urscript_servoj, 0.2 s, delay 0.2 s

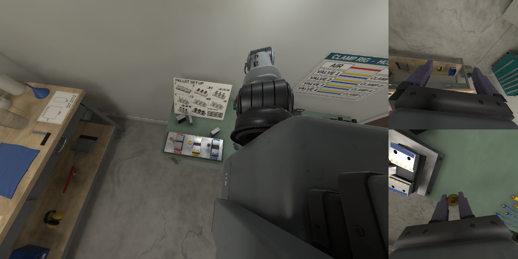R joints -24 69 -89 118 33 -43 -62, -84 -311 139, 0 0 -100, -79 -61 0, 26. L joints -20 -6 22 130 21 -84 -38, 337 423 304, 36 22 -91, -14 97 18, 94. Torso joints 741. Base. Head -80 69. Camera 170 -55 998, 6 -36 -93, -98 -17 0
servoj([-0.4251, 1.2098, -1.5587, 2.0585, 0.5792, -0.7558, -1.0820]) # right
rq_move(185) # right
servoj([-0.3472, -0.1116, 0.3817, 2.2680, 0.3685, -1.4701, -0.6610]) # left
rq_move(0) # left
set_torso([0.741])
set_base([0.000, 0.000, 0.0000])
set_head([-1.3971, 1.2003])

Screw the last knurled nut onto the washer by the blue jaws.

servoj([-0.2043, 1.3053, -1.4805, 2.2066, 0.1822, -0.8925, -1.4683]) # right
rq_move(255) # right
servoj([-0.3463, -0.1127, 0.3827, 2.2680, 0.3682, -1.4705, -0.6624]) # left
set_base([0.000, 0.000, -0.0002])
